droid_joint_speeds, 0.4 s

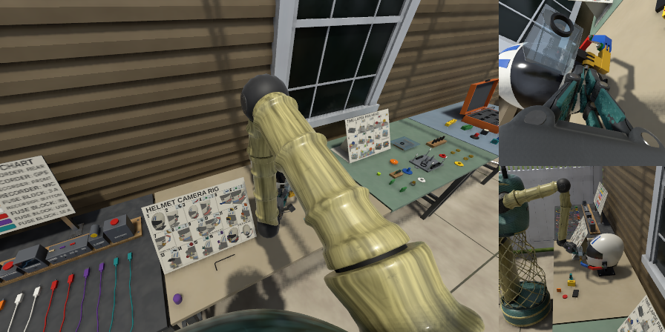R joints 108 -5 -1 119 41 86 -93, 704 -339 981, 78 -60 -18, -26 -5 -96, 6. Torso joints 826. Base. Head -15 40. Camera 132 -22 1684, 74 -20 -64, -26 -97 0

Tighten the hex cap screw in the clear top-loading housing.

[-0.04, 0.00, 0.00, -0.02, -0.02, 0.12, 0.13, 1.00, 0.000, 0.000, 0.000, 0.000, 0.00, 0.00]
